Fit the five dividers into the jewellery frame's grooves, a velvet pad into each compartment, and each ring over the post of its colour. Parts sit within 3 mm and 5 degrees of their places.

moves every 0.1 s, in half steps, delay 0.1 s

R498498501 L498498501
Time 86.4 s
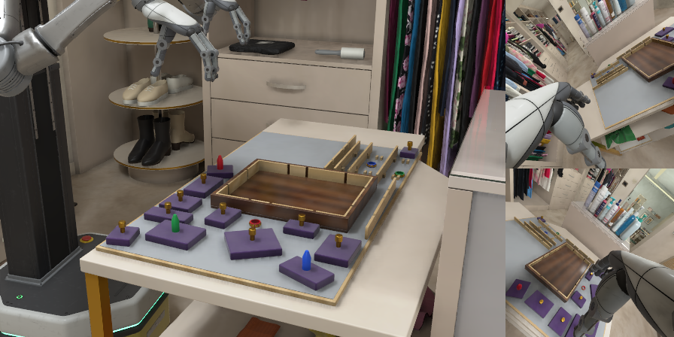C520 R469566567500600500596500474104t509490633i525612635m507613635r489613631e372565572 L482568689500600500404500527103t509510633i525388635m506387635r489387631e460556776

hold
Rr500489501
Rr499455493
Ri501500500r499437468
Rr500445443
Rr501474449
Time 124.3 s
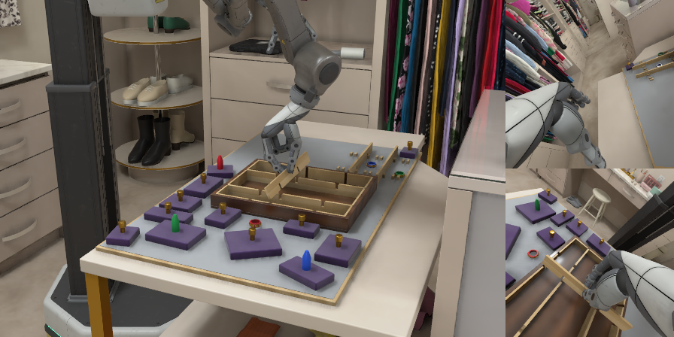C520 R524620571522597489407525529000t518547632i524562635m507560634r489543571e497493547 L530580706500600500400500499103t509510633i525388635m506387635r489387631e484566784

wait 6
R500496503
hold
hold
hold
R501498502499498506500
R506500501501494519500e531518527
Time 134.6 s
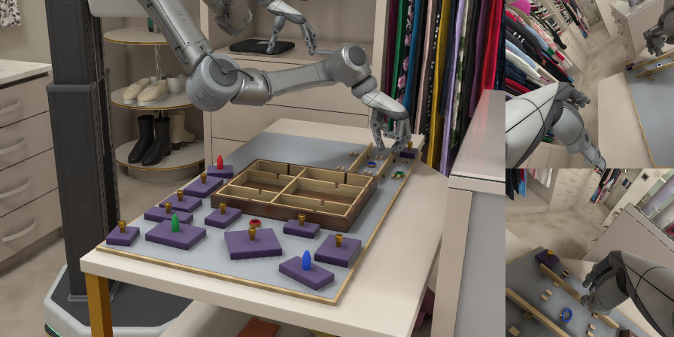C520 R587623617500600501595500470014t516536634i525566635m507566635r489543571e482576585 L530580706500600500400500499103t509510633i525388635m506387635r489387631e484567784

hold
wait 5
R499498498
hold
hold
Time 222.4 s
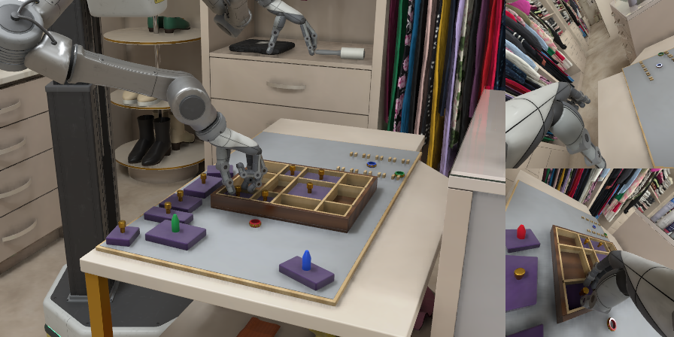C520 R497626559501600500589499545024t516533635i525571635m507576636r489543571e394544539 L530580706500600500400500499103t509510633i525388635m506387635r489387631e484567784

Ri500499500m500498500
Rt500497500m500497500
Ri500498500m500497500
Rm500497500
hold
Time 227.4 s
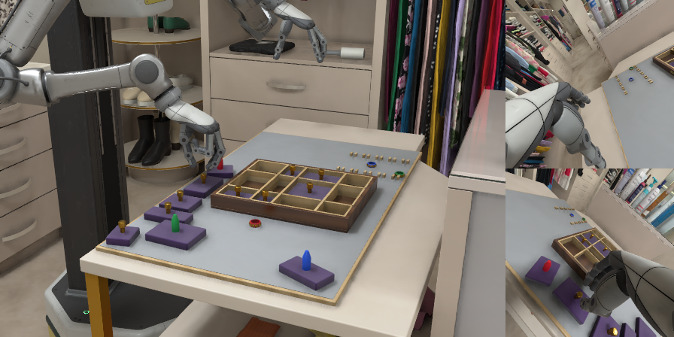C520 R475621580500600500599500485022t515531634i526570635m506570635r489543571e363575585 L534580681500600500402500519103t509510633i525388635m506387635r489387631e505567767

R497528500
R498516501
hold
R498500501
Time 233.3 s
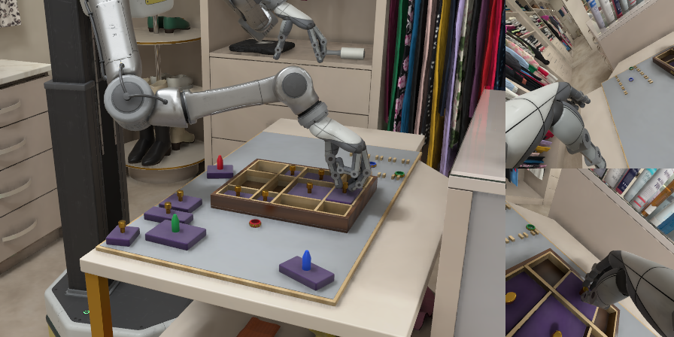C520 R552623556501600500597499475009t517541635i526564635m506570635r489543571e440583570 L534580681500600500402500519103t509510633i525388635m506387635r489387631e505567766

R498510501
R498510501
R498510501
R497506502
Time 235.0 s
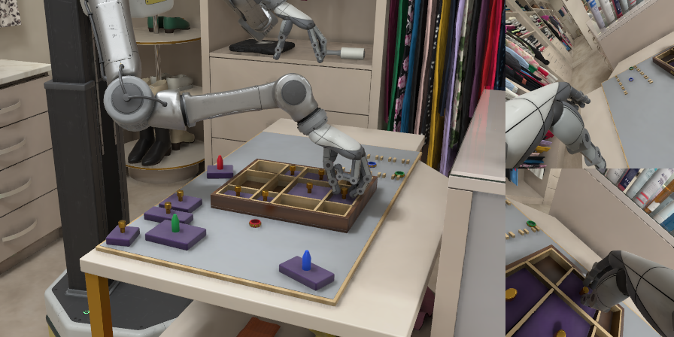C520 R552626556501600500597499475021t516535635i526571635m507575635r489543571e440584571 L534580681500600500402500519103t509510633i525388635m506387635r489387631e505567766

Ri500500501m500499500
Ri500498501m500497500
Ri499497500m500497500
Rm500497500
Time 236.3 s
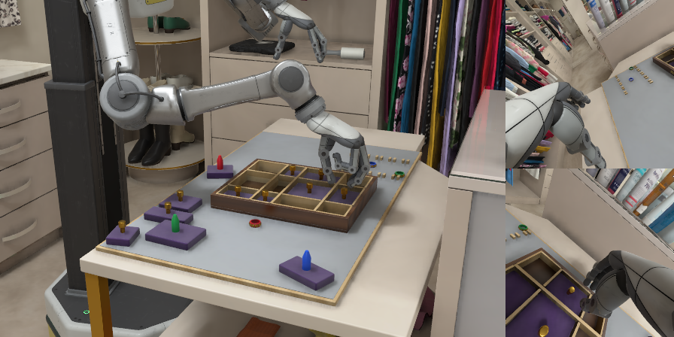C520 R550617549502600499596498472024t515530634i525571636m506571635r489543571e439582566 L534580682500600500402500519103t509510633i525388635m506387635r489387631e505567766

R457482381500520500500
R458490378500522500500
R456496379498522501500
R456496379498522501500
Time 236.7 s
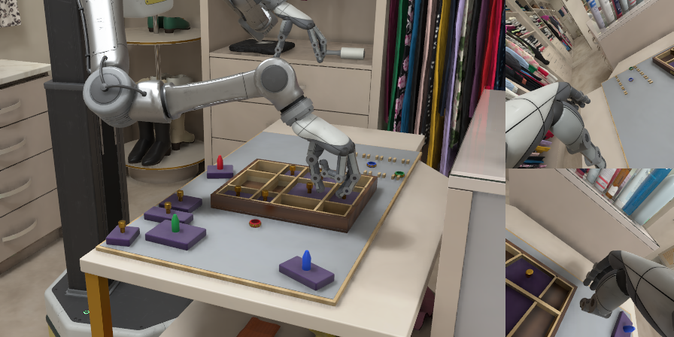C520 R541614525501600500591499460024t515530634i525571636m506571635r489543571e434577557 L534580681500600500402500519103t509510633i525388635m506387635r489387631e505567767

R454498380498522501500
R457502384500520500500
R462506395498516501500
R468508410497512500500
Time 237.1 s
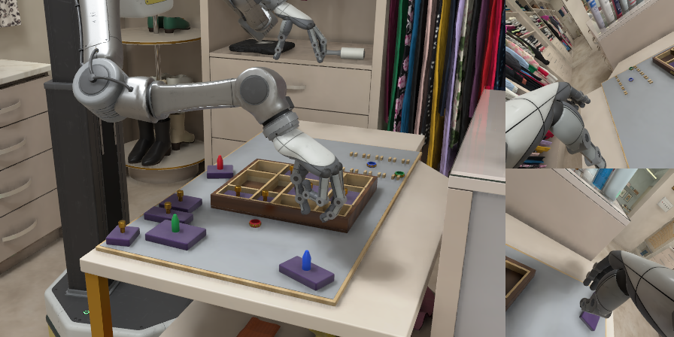C520 R532614500500600501584500446024t515530634i525571636m506571635r489543571e432571551 L534580681500600500402500519103t509510633i525388635m506387635r489387631e505567767

R477512440497508500500
R486514470
R495510489498502501500
R498504497
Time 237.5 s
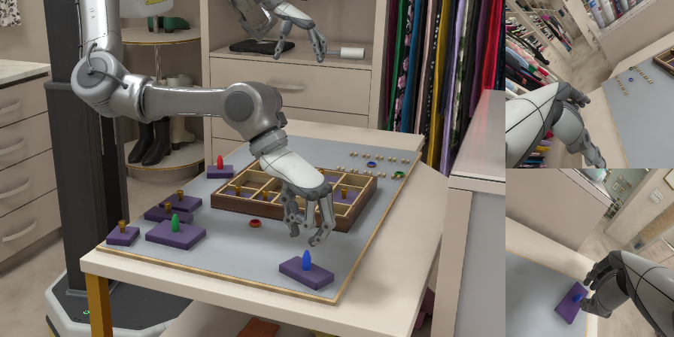C520 R527617485500600500581500441024t515530634i525571636m506571635r489543571e433568548 L534580681500600500402500519103t509510633i525388635m506387635r489387631e505567767

R498500501
hold
hold
hold
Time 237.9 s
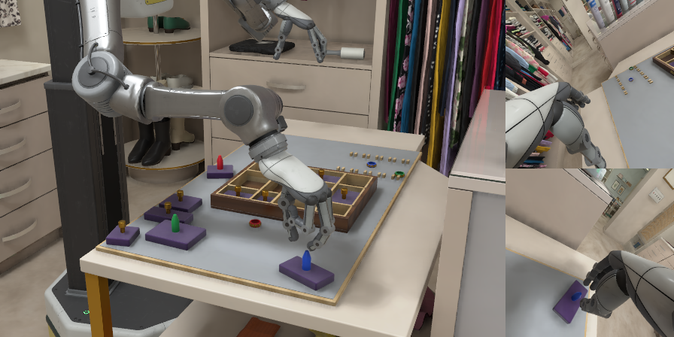C520 R527618485500600500580500440024t515530634i525571636m506571635r489543571e433568548 L534580681500600500402500519103t509510633i525388635m506387635r489387631e505567767

hold
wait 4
R498516504i500499500m500499500
R498534504t500505499i500497499m500497499r500500499
R498542504t500501500i500499500m500499500r500500499
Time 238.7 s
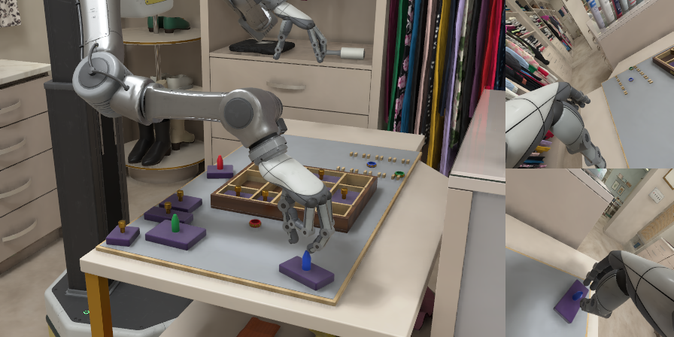C520 R527621485500600500580500441023t515530634i525570635m506570635r489543571e434568548 L534580681500600500402500519103t509510633i525388635m506387635r489387631e505567767

R498534501r500499500
R497520502r500500501
hold
hold
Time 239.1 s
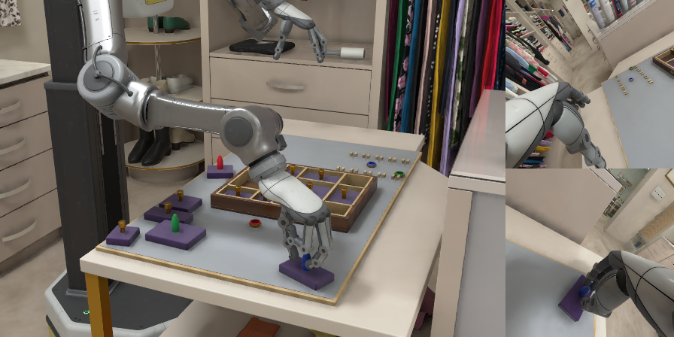C520 R527627485499600500580500441021t515532634i525569635m507569635r489543571e435570550 L534580681500600500402500519103t509510633i525388635m506387635r489387631e505567767

R500498503
Rt501507501i500496500
Rt501505501i500492498
R498496501t501506501i500492498
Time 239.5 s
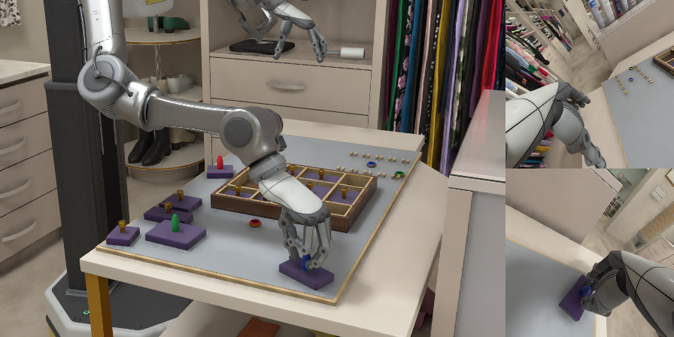C520 R527627485500600500580500441018t516534635i525568636m507569635r489543572e435570550 L534580681500600500402500519103t509510633i525388635m506387635r489387631e505567767

Rt501507499i499492497
Rt502511498i499492497
Rt503515496
Rt503515496
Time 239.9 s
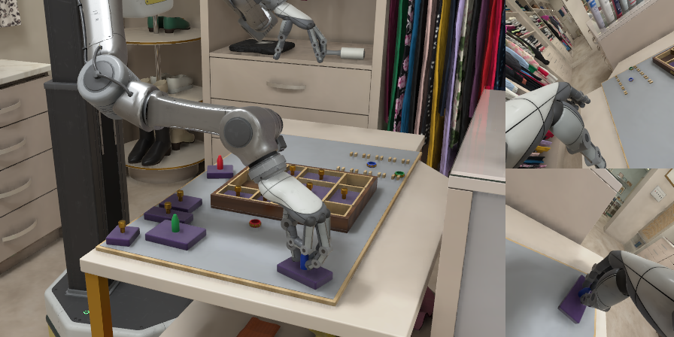C520 R527627485500600500580500441012t516538635i526563634m507569635r489543572e435570550 L534580681500600500402500519103t509510633i525388635m506387635r489387631e505567767

Rt503515496
Rt503515496
hold
hold
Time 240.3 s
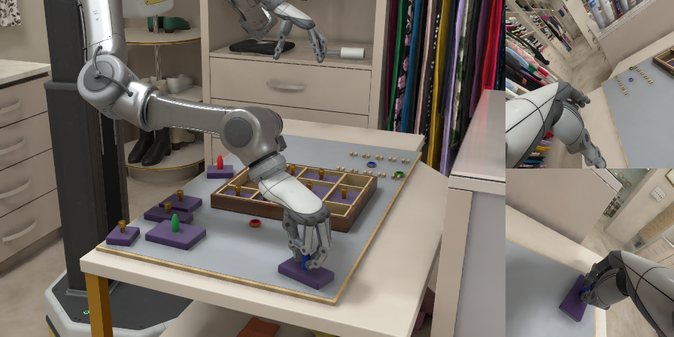C520 R527627485500600500580500441010t517541635i526565635m507569635r489543572e435570550 L534580681500600500402500519103t509510633i525388635m506387635r489387631e505567767

R499472506
R498448514
R498434538499496498500
R497436568497490500500
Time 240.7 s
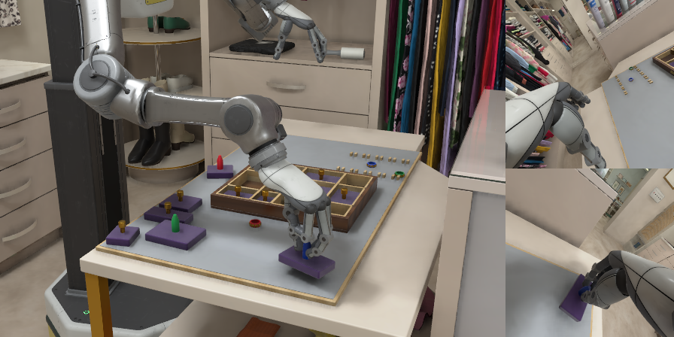C520 R527621487500600500580500441010t517542635i527566635m507569635r489543572e433570549 L534580681500600500402500519103t509510633i525388635m506387635r489387631e505567767

R497448600494484499500
R496464623493480500500
R496482633491476501500
R497492634491474501500
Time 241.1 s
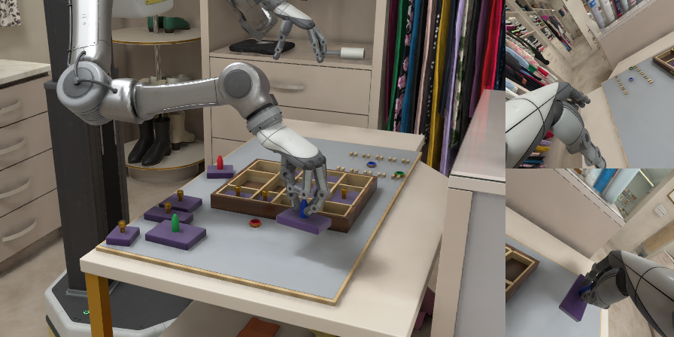C520 R527611507501600494587497451010t517542635i527566635m507569635r489543572e424574552 L534580681500600500402500519103t509510633i525388635m506387635r489387631e505567767

R498502636492474503500
R498504632492476503500
R497508620494480502500
R499512602496484501500
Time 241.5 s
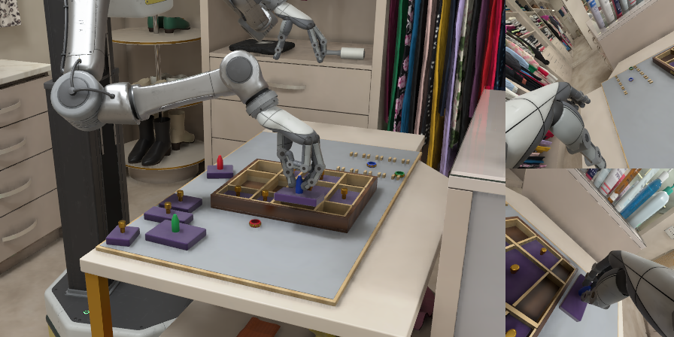C520 R526612534501599488594495467010t517542635i527566635m507569635r489543572e417580560 L534580681500600500402500519103t509510633i525388635m506387635r489387631e505567766

R499518567498490501500
R498520538
R498514518
R499506508500498500500
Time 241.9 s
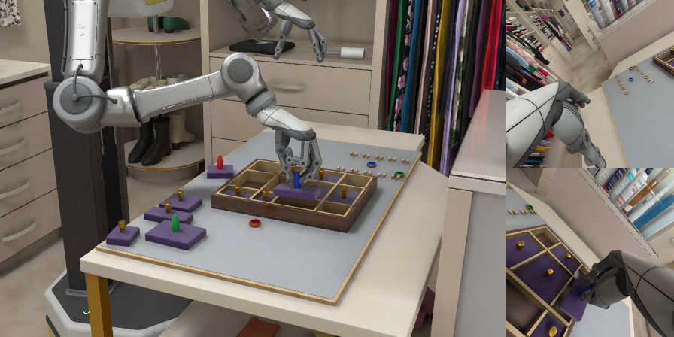C520 R526616546501599486596495472010t517542635i527566635m507569635r489543572e416584566 L534580681500600500402500519103t509510633i525388635m506387635r489387631e505567766

R500500503500498500500
hold
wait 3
R498500501499504498500
R500504500499508498500
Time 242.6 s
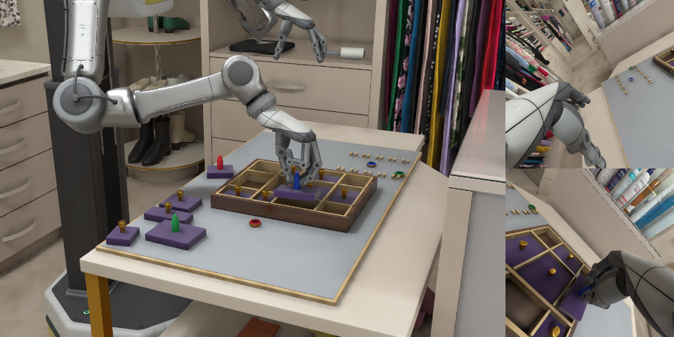C520 R526616547501599486596495473010t517542635i527566635m507569635r489543572e416584566 L534580681500600500402500519103t509510633i525388635m506387635r489387631e505567766

R501508502499510498500
R500508503
R498506504
R496502508
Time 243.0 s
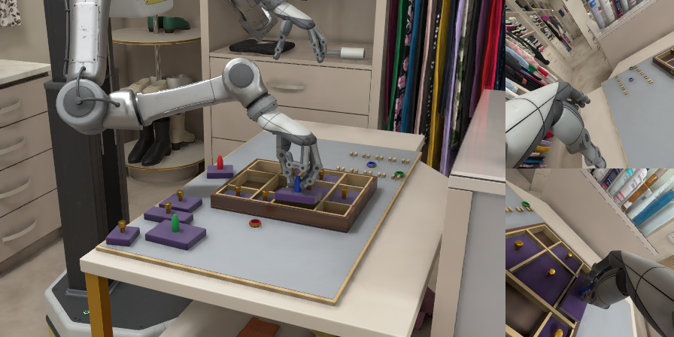C520 R527618547501599486595494468010t517542635i527566635m507569635r489543572e416586569 L534580681500600500402500519103t509510633i525388635m506387635r489387631e505567766

R494500509
R495502503506500501500
R498506497513500501500
R500508493514500500500
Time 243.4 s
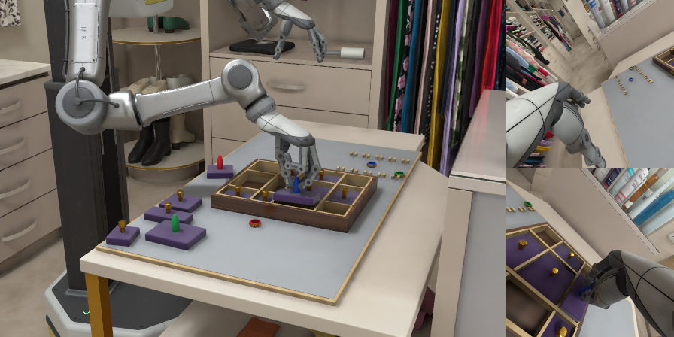C520 R526619548501599487595495468010t517542635i527566635m507569635r489543572e416586569 L534580681500600500402500519103t509510633i525388635m506387635r489387631e505567766

R500508493513500501500
R499510496511500502500
R500510497508500501500
R499510498
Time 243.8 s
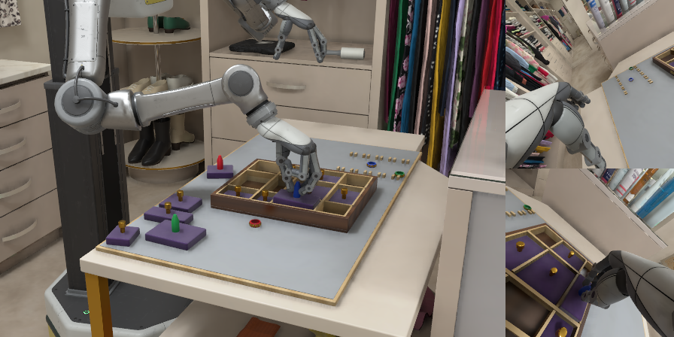C520 R526621546500600496595499468009t517543635i527567635m507569635r489543572e416585567 L534580681500600500402500519103t509510633i525388635m506387635r489387631e505567766

R497510500
R498510501
R500508503
R500508503
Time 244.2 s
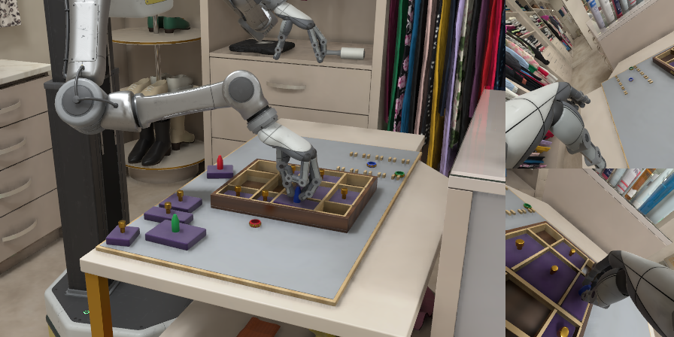C520 R526624546500600498595499468009t517543635i527567635m507569635r489543572e416585568 L534580681500600500402500519103t509510633i525388635m506387635r489387631e505567766

R498508501
R498506501
R498502501502500499500
hold
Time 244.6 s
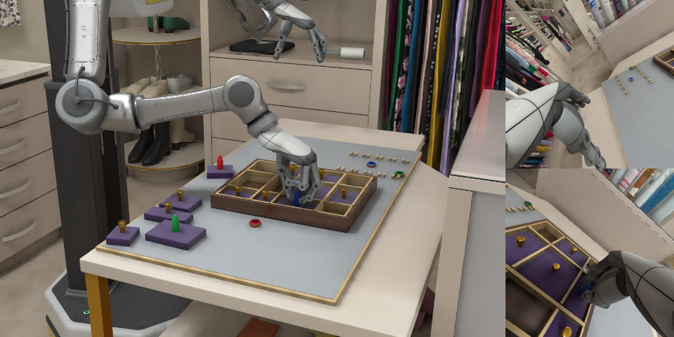C520 R526626546500600498595499468009t517543635i527567635m507569635r489543572e416585568 L534580681500600500402500519103t509510633i525388635m506387635r489387631e505567766

R498498501500500500500
Rt500500499i498491497
Rt500500499i499496499
Rt500501500i500501500
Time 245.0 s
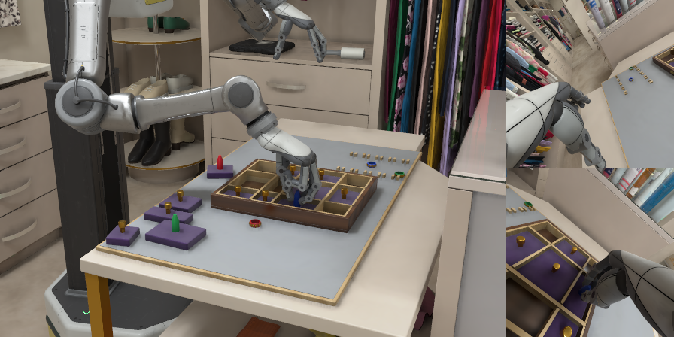C520 R526626546500600499595499468010t517542635i527566635m507569635r489543572e416585568 L534580681500600500402500519103t509510633i525388635m506387635r489387631e505567766

Rt500502500m500501500
Ri500503500m500502500
Rt500501499i500502500m500502500
Rt500499499i500503500m500503500
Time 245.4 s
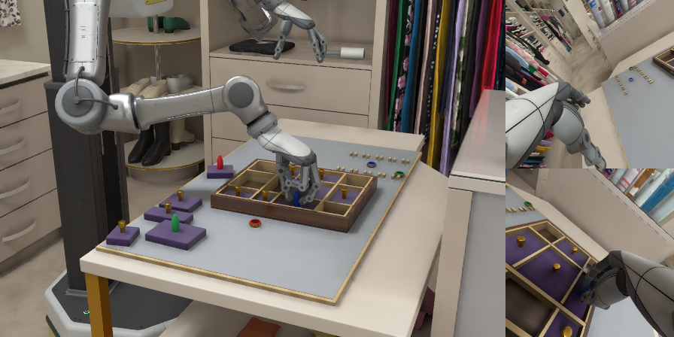C520 R526626546500600499595499468013t517540635i527568635m507571635r489543572e416585568 L534580681500600500402500519103t509510633i525388635m506387635r489387631e505567766

Rt499493499i500506500m500506500
Rt498490499m500505500
Ri499503501m500502500
Rm500499500
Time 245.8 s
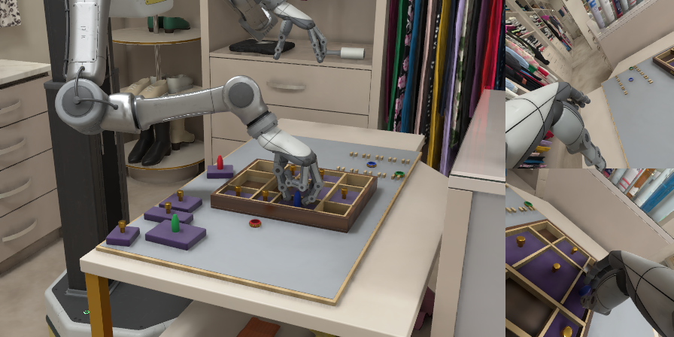C520 R526626546500600499595499468026t516533634i527574635m507576635r489543572e416585568 L534580681500600500402500519103t509510633i525388635m506387635r489387631e505567766

Ri499498500m500498500
Ri500497500m500497500
Ri500497500m500497500
Ri500498500m500497500
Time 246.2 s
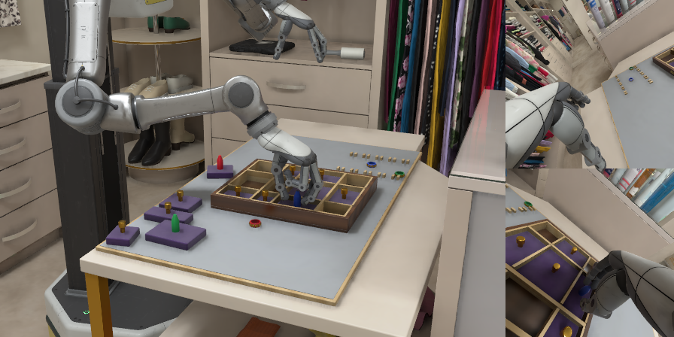C520 R526626546500600499595499468026t515530634i526572636m507574635r489543572e416585568 L534580681500600500402500519103t509510633i525388635m506387635r489387631e505567766

Rm500498500
R500496500
R500480500
R498458501
R490450503
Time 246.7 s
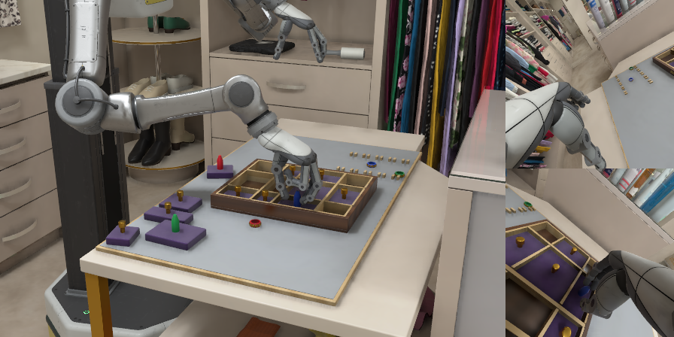C520 R526625546500600499595499468024t515530634i526571636m507571635r489543572e416585568 L534580681500600500402500519103t509510633i525388635m506387635r489387631e505567766

R477454506
R444468511
R410484515
R383494519
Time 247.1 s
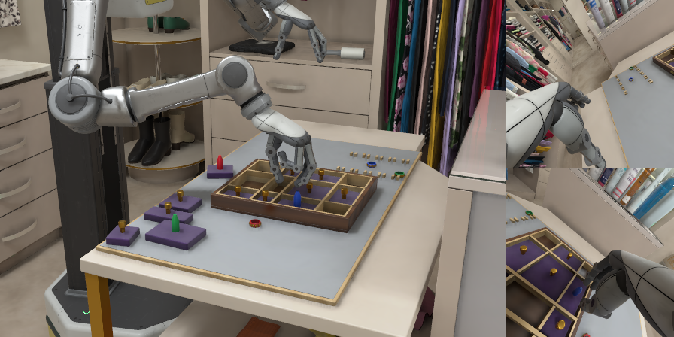C520 R521616547500600499595499468024t515530634i526571636m507571635r489543572e412584566 L534580681500600500402500519103t509510633i525388635m506387635r489387631e505567766

R373498521
R369500522503502500500
R369502522
R373502521
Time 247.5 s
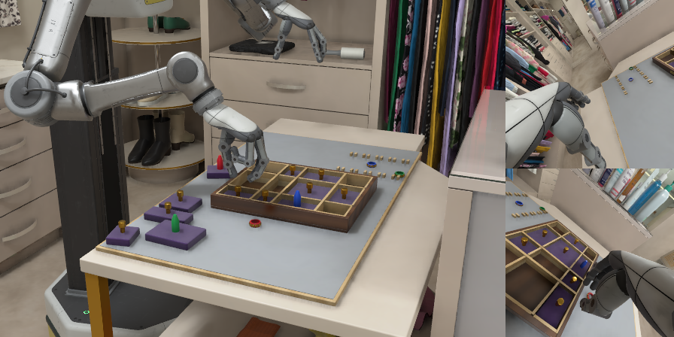C520 R496615551501600499594499467024t515530634i526571636m507571635r489543572e386581571 L534580681500600500402500519103t509510633i525388635m506387635r489387631e505567767

R377502521
R394506516
R417510515
R450516509
